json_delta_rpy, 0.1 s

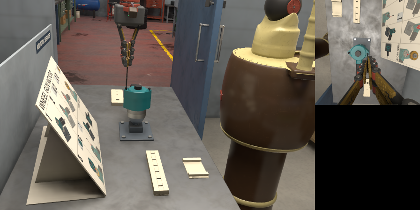R 563 229 271, 0 1 -100, 93 37 0, 3. Base. Camera 364 1201 527, 8 -92 -39, -99 -12 8

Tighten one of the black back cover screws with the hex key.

{"arm": {"position": {"x": -2.2, "y": -0.4, "z": 0.1}, "rotation": {"roll": 0.1, "pitch": 0.2, "yaw": -11.5}, "grip": 0.00}}
